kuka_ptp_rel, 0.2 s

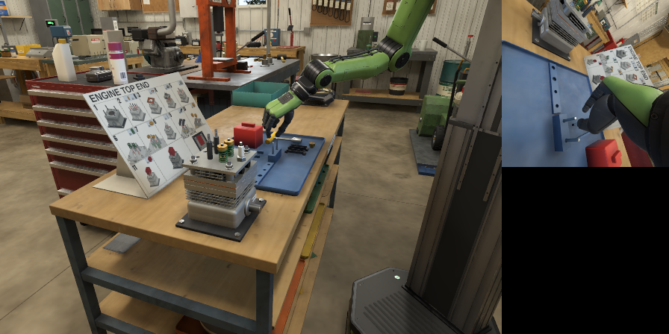R joints -8 22 95 -46 2, 454 -345 922, 7 -34 -94, 100 4 6, 7, tips 15 31 124, 15 63 126, 6 44 74, -10 40 66. Torso joints 923. Base. Camera 917 481 1240, -38 -83 -42, -91 42 -1

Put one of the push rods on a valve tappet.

PTP_REL {A1 -0.33, A2 -0.11, A3 -0.84, A4 1.11, A5 -0.35}
GRIP(7.6)
